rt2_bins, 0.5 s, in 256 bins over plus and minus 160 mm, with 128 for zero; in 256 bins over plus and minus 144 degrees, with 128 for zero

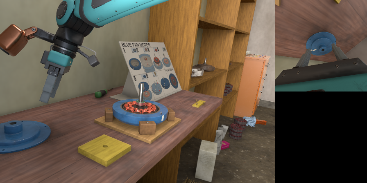R 690 10 118, 15 30 -94, -68 72 12, 70. Camera 182 353 297, 52 -81 -26, -83 -55 7

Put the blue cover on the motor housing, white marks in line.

0 153 151 118 125 124 141 94
